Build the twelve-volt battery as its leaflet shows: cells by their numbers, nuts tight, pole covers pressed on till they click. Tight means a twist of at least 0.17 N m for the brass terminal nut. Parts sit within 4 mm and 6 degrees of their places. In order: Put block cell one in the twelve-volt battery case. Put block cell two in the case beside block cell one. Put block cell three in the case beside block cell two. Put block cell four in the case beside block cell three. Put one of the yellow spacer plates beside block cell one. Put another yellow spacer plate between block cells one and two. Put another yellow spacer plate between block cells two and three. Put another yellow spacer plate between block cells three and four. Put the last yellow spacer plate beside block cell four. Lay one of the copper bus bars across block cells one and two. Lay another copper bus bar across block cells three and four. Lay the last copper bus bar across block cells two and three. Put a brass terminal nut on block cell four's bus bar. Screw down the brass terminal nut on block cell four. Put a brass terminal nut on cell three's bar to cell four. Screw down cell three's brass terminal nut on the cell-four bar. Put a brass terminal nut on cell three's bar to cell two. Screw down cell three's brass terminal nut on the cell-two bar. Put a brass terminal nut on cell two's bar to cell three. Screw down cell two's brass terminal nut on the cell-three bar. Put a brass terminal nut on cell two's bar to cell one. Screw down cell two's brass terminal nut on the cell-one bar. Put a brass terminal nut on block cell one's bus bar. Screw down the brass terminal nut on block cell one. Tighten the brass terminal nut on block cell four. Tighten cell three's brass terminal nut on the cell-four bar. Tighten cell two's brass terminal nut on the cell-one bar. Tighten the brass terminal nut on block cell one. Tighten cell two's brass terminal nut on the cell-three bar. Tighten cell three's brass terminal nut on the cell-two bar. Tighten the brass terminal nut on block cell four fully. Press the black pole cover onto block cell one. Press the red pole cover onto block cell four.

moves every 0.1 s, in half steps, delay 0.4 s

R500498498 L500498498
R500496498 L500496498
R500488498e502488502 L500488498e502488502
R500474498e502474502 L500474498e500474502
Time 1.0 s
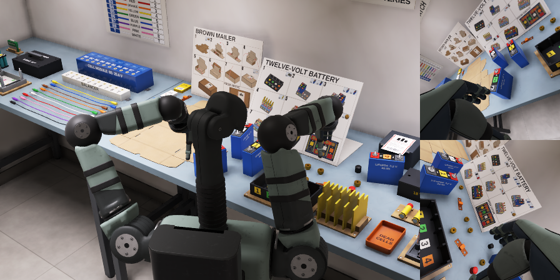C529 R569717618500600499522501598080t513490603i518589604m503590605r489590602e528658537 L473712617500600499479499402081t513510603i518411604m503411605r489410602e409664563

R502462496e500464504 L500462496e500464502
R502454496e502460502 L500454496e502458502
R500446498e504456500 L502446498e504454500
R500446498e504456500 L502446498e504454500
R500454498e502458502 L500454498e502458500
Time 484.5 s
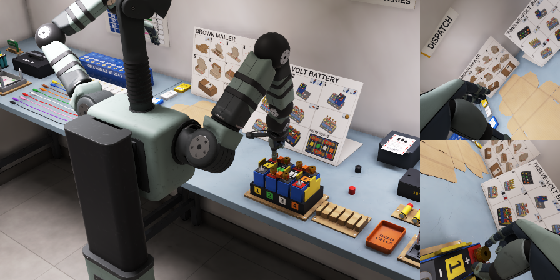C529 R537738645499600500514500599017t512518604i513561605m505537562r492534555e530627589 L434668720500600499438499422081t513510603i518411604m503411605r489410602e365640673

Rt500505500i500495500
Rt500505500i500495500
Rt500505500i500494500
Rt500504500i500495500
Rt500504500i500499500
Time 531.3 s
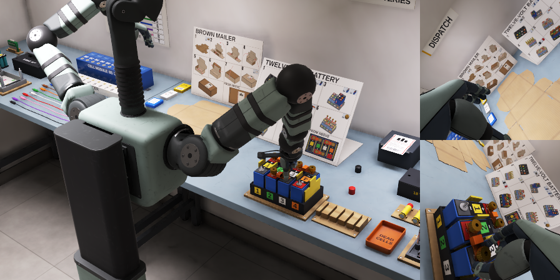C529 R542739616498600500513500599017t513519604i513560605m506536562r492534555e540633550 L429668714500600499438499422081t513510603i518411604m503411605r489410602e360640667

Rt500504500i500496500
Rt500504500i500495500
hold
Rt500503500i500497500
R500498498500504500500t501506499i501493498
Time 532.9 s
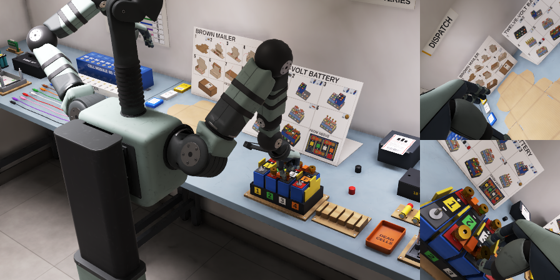C529 R543739615500600500576501565005t508527604i518552605m506537557r492534551e522623581 L429668714500600499438499422081t513510603i518411604m503411605r489410602e360640667

hold
Rt511515495i498484493m500501499
R500498498500496502500t504505499i499495498m500501500r500499500
R500498498500492502500t499500500i501500500m500500501r500499501
R500498496502484500500t499500500i501500500m500499501
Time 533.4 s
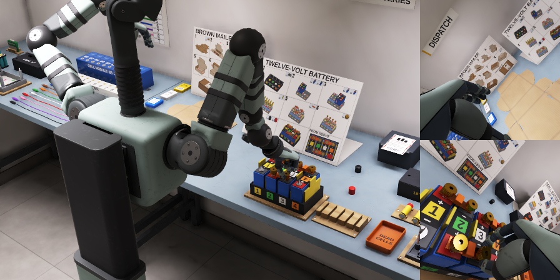C529 R542739615500600500589500545004t506528603i518551605m506537554r492535549e515623588 L429668714500600499438499422081t513510603i518411604m503411605r489410602e360640667

R500498496502474500500t500500499i501501500
R500500496500456500500t501500500
R502500496500440500500t501497500i501502500
R504498496500432500500t501495500i501504500
R502500496500426500500
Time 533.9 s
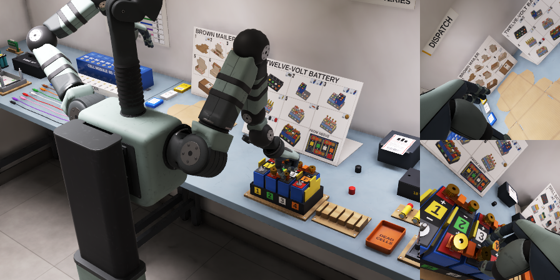C529 R542738615500600500584500554006t505526603i519553605m506537554r492534549e520623582 L429668714500600499438499422081t513510603i518411604m503411605r489410602e360640667

R500500498500424500500t501497500i499502500m500500501r500500501
R500498498502448498500t504497501i497502500m500500504r500500503
Rt505498501i496501500m500500505r500500505
Rt505498501m499500505
R498498500498500500500i497501500m499500504r500500503
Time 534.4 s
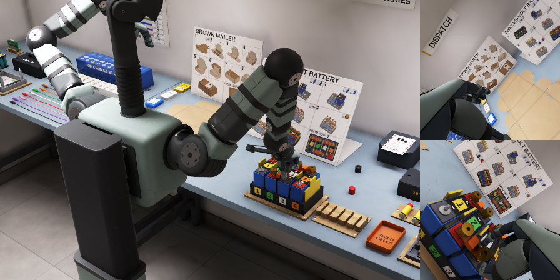C529 R542739615498600500541501591013t506521603i520558605m506536554r492534549e538630554 L429668714500600499438499422081t513510603i518411604m503411605r489410602e360640667

Rt502500500i497501500m500500503
Rr500500501
R500500496
hold
hold
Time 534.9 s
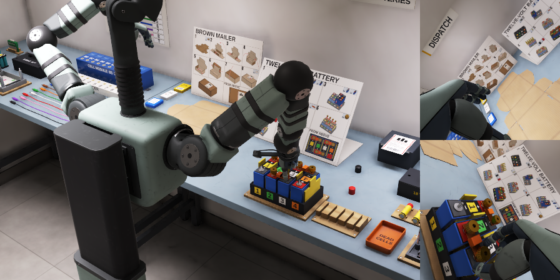C529 R542738616499600500526500597016t511519604i515559605m505536561r492534554e538631552 L429668714500600499438499422081t513510603i518411604m503411605r489410602e360640667

R498500496
hold
R500500498
hold
hold
Rt501502500i500497500
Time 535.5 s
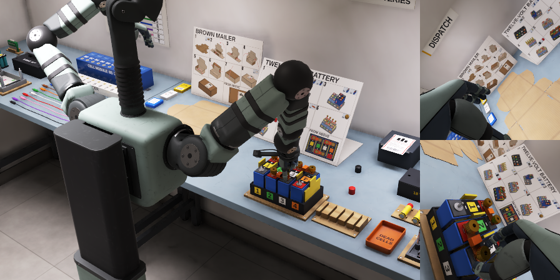C529 R542738615499600500526500597016t512519604i513560605m506536562r492534555e538631552 L429668714500600499438499422081t513510603i518411604m503411605r489410602e360640667

R500500498t501504500i500495500
hold
Rt500504500i500495500
Rt500503501i499500500
Rt500503501
Rt500503499i500494498
R500500498500504500500t501511496i502485496m500500498r500500498
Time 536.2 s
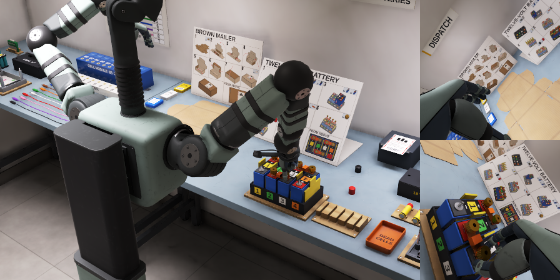C529 R542739615499600500526500597010t513523604i513555606m506536562r492534555e539631552 L429668714500600499438499422081t513510603i518411604m503411605r489410602e360640667

R500500498500526500500t502518493i504478492m500500497
R498498496500550500500t502520493i504479492r500500498
R498498496500564500500i504479492m500500497r500500498
R496498498500566500500t502519493m500500497r500500498
R496498498500566500500t504519493i500479491r500500498
R494498499500562500500t505519493i496479491m500500497r500500498
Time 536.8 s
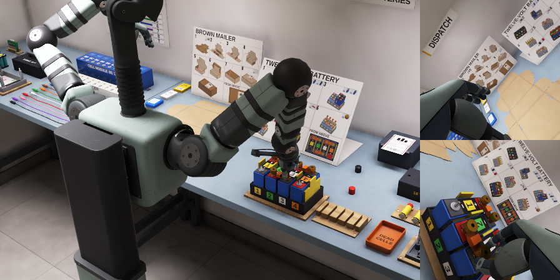C529 R543739615499600500544500590006t513526604i514553605m506536559r492534553e536629557 L429668714500600499438499422081t513510603i518411604m503411605r489410602e360640667

R494498501502538498500t507519493r500500498
Rt509518493i494479490m500500498r500500498
R498498498500502500500t512519493i497480491m500501498r500501498
R500498496t514519493r500501498
hold
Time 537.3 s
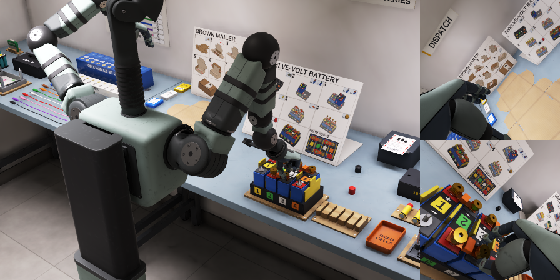C529 R543739615500600500583500555004t507527603i520551605m506536555r492534550e520623583 L429668714500600499438499422081t513510603i518411604m503411605r489410602e360640667

Rt511515495i501484494
R498498496500498502500t502506499i501494499
R498498496500492502500t498501500i501500500r500500501
R500498496500484502500t498500500i501500500
R500498496500474500500t499499499i501500499
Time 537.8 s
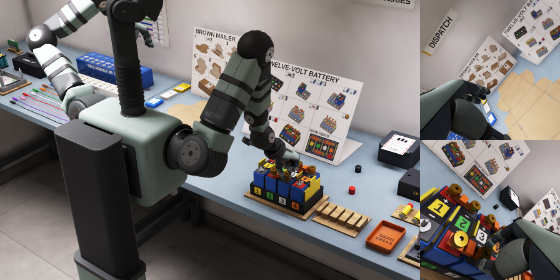C529 R543739615500600500584500555006t509526604i514552605m506537553r492535548e519623584 L429668714500600499438499422081t513510603i518411604m503411605r489410602e360640667

R502500496500456500500
R502500496500440500500t500497499i501501499
R502500496500428500500t501494501i499505500m500499503r500499502e573540377
R502498496500418500500t503495501i499506500m500499506r500499504
R500498498500414500500t504496501i497505500m500499506r500499505
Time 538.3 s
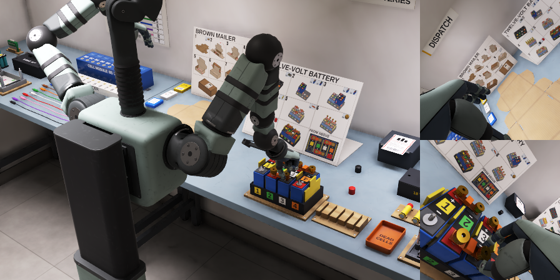C529 R542738615499600500574500567009t507525604i516555606m506537553r492535549e524623577 L429668714500600499438499422081t513510603i518411604m503411605r489410602e360640667

R500498500502438498500i498501500m500500505r500499504
Rt503499500i498499500m499500504r500500503
hold
hold
Rt500501500
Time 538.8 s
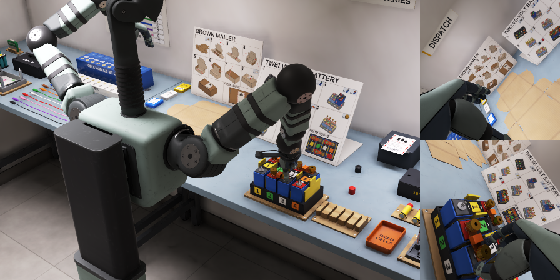C529 R542738615499600501511499599017t511519604i514561605m506536559r492534554e540633549 L429667713500600499438499422081t513510603i518411604m503411605r489410602e360640667

Rt500504500i499496500
R500500498i500495500
Rt500504500i500495500
Rt500503500i500494500
Rt500503500i500494500
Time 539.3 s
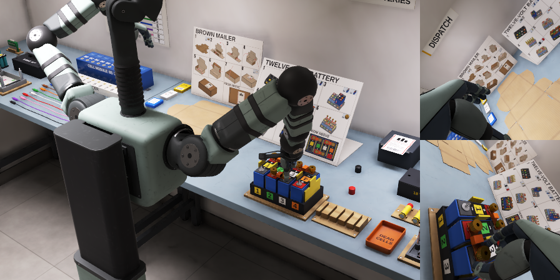C529 R542738615499600501509499600016t513519604i513560605m505536562r492534555e540633548 L429668714500600499438499422081t513510603i518411604m503411605r489410602e360640667

Rt500503501i500499500
R498500496500504500500t500502500i501495499
R498500496500524500500t501510497i502487496m500501499r500500499
R498500498500546500500t502518494i503478492m501500497r500500497
R498500498500556500500t503520492i504476490
R498498496500560500500t504521492i504476490m500500497
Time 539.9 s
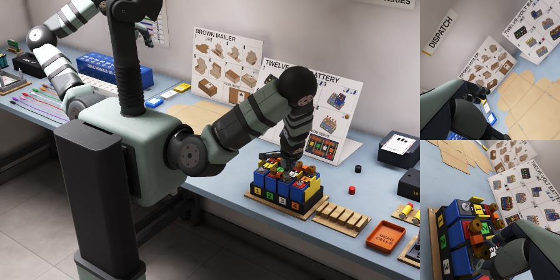C529 R542738615499600501509499600009t512524605i513555606m505536562r492534555e540633549 L429668714500600499438499422081t513510603i518411604m503411605r489410602e360640667

R496498496500560502500m500500497r500500498
R494498499500556500500t506520493r500500498
R492498501500534500500t507519493i501477490m500500497r500500498
Rt509519493r500500498
R494498499500502502500
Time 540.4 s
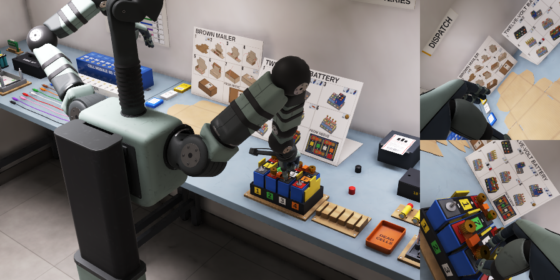C529 R543739615499600500546500589005t510526604i513552605m506536559r492534552e536629557 L429668714500600499438499422081t513510603i518411604m503411605r489410602e360640667

Rt513520493m500500498r500501498
hold
Rt510516495i502484494
R494498499500496500500t503505499i501494499m500500501r500499500
R494498499500492500500t499500500i501500500r500499501
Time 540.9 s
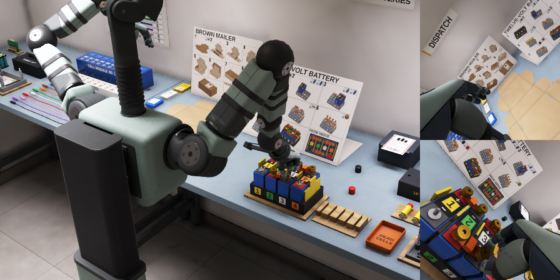C529 R543739615500600500568500573005t506527603i513552605m505536555r492534549e529625570 L429668714500600499438499422081t513510603i518411604m503411605r489410602e360640667

R496498498500484502500t499500500i501500500
R498498498500472502500t500499499i500500499
R498500498500450500500
R500500498500432500500t501497499i500501499
R500498496500440500500t503493501i500505500m500500502r500500502
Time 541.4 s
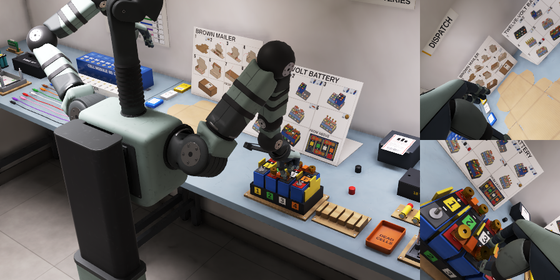C529 R542739615500600500565500576007t506525604i513554606m505536555r492534549e531626567 L429668714500600499438499422081t513510603i518411604m503411605r489410602e360640667

R500498496500462500500t505494501i500506499m500499503r500500504
R498498498500482500500t505496501m500500505r500500505
Rt504499501i500501500m500500505
Rr500500503
hold
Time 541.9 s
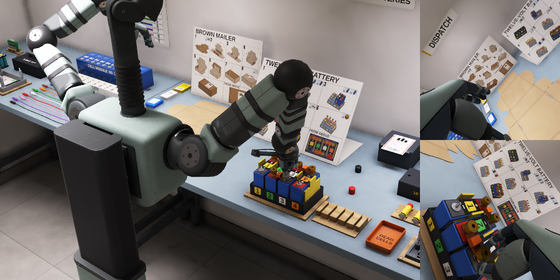C529 R542738615499600500524500597014t507521603i513558605m505536556r492534550e539632551 L429667714500600499438499422081t513510603i518411604m503411605r489410602e360640667

Rm500500501
hold
R500500498t501503500i500498500
Rt500506500i499496500
Ri499496500
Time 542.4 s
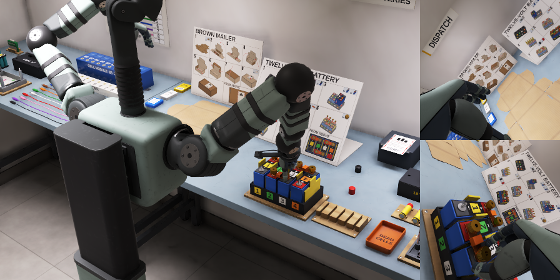C529 R542738615499600500520500598017t512518605i513560605m505536561r492534555e539632550 L429668714500600499438499422081t513510603i518411604m503411605r489410602e360640667

Rt500505500i500495500
R500500498t500504500i500495500
Rt500501500i500499500
Rt501507498i501493498r500500499
Rt502516495i503485495m500500498r500500497
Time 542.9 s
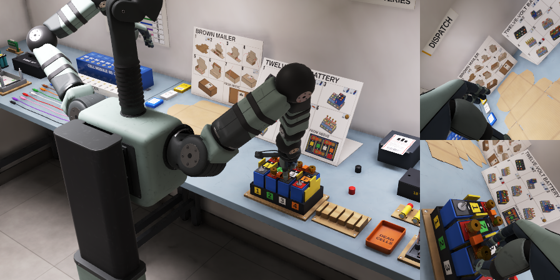C529 R542738615499600500520500598009t512524605i513556606m505536562r492534555e539632550 L429668714500600499438499422081t513510603i518411604m503411605r489410602e360640667

Rt503522492i504478492m500500497
Rt502521492i503479492
Rt503521492m500500497r500500498
Rm500500497r500500498
Rr500500498
hold
Rm500500497r500500498
hold
R500498498500510500500
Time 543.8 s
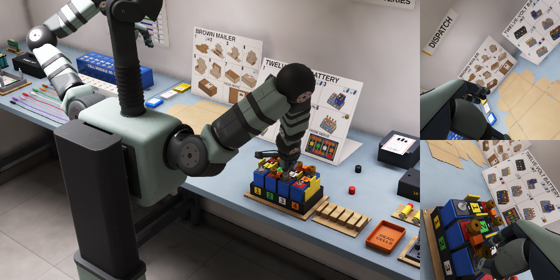C529 R542739615499600500520500598006t511526604i513554605m506536557r492534551e540632550 L429668714500600499438499422081t513510603i518411604m503411605r489410602e360640667

R500498498500532500500t505521492m500501498r500501498
R500498498500550500500
R498498498500558500500
R496498498500560500500
R494498501500560500500m500501500r500501499
R494498501500550500500
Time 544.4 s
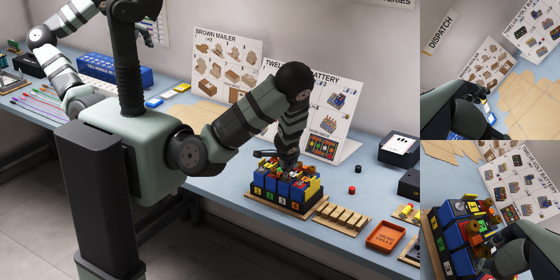C529 R543739615499600500535500594006t511526604i513554605m506537553r492535548e537630555 L429668714500600499438499422081t513510603i518411604m503411605r489410602e360640667

R496498500502528500500
R498498498502510500500t509521492
hold
hold
R498498498498496500500t506513496i502488496
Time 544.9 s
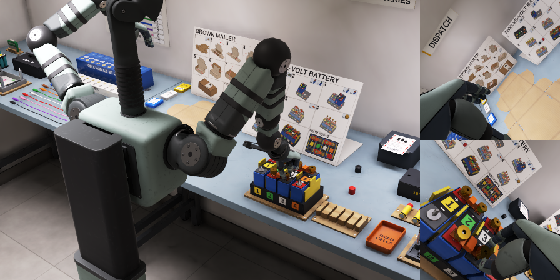C529 R542739615499600500575501566006t508527604i513553605m506538553r492536547e526624576 L429668714500600499438499422081t513510603i518411604m503411605r489410602e360640667

R498498498498490500500t500502500i500498500
R498498498500484500500t499500500i500501500
R500498498502474500500t500499500
R500500496500456500500i500500499
R502500496500438500500t501499500i500501500e559536394
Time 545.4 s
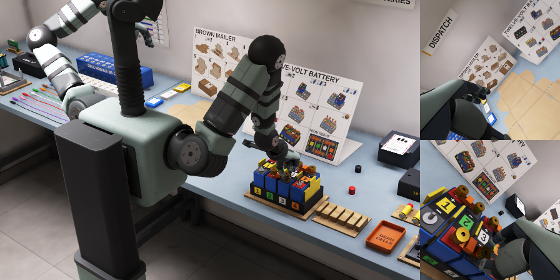C529 R542739615499600500575501567007t508526604i513554605m506538553r492536547e526624575 L429668714500600499438499422081t513510603i518411604m503411605r489410602e360640667

R502500498500430500500t500496500i500504500
R502498498500428500500t502493500i500506500m500499504r500499503
R500498498500446500500t503495500m500500505r500499504
R498498498502474500500t504497500i500502500m500500505r500499504
Rt503500500i500499500m500500505r500499505
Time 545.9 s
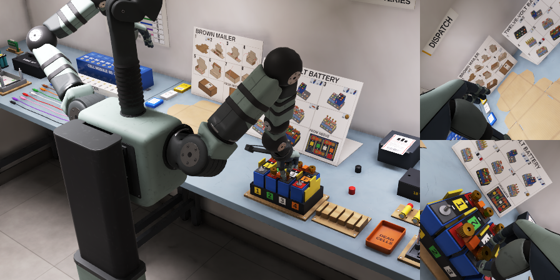C529 R542739615499600500544500590011t508524604i512556605m506538553r492536547e538630554 L429668714500600499438499422081t513510603i518411604m503411605r489410602e360640667

Rr500499505
Rm500499504
R500500498t500504500i500498500
Ri500496500
Rt500504500
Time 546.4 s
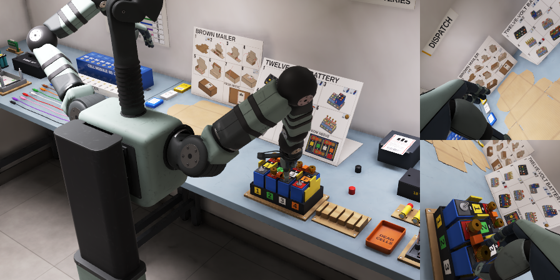C529 R542738615499600501513499599018t512519604i512561605m506537559r492534552e540633548 L429668714500600499438499422081t513510603i518411604m503411605r489410602e360640667

Rt500504500i500496500
Rt500504500i500496500
Ri500496500
Ri501498499
Rt502510497i502490497m500500498r500500499
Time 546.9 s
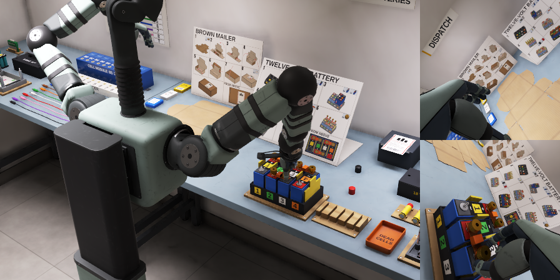C529 R542738615499600501514499599012t512522604i513557605m506537562r492534555e540633548 L429668714500600499438499422081t513510603i518411604m503411605r489410602e360640667

Rt502518494i503482494m500500497r500500497
Rt503520492i503480493
Rt503520492m500500497
Ri503480492m500500497r500500498
Rr500500498
Rm500500497r500500498
hold
Rm500500497r500500498
R498498498498514500500
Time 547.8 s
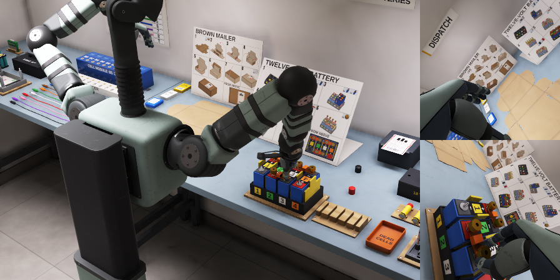C529 R542739615499600501514499599006t512526604i514554605m506537557r492534551e540633548 L429668714500600499438499422081t513510603i518411604m503411605r489410602e360640667

R498498498498540500500
R498500498500558500500t504520493m500501499r500501498
R498498498500564498500
R500498498500566498500
R496498500500564500500t508520493r500501499
R494498501500564502500
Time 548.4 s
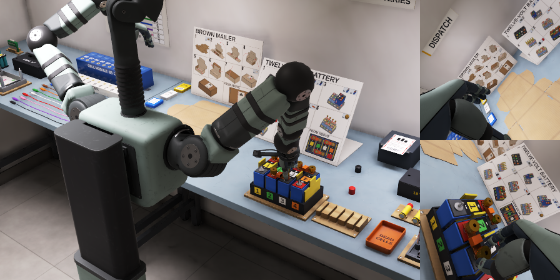C529 R542739615499600500538500593006t509526604i514554605m506537554r492534548e538630554 L429668714500600499438499422081t513510603i518411604m503411605r489410602e360640667

R494498501500566500500t511520493i502482493m500500499
R496498498500552500500
R498498498500526500500t513520492r500501500
R500500496500508500500
hold
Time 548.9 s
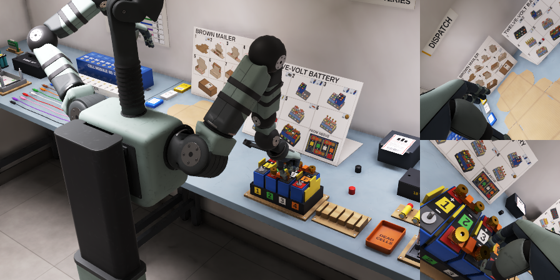C529 R543739615499600500583501555005t507527603i514553605m506538553r492536547e520623582 L429668714500600499438499422081t513510603i518411604m503411605r489410602e360640667

hold
R500498498500500500500t507510497i501490497
R500498498500496500500t499500500i500499500
R500498498500488500500i500501500
R500498496500478500500t500499500
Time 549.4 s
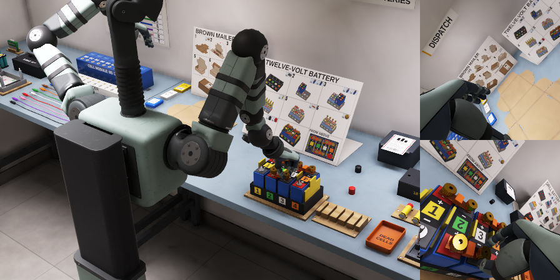C529 R542739615500600500589500546006t508527603i514553605m506538552r492536547e516623588 L429668714500600499438499422081t513510603i518411604m503411605r489410602e360640667

R500496496500464500500i500501500
R500496496500456500500t501499500i500501500
R502496496502468500500t501495500i500505500m500500501
Rt503493501i499506500m500499505r500499504
R500498500500498500500t504495501m500499507
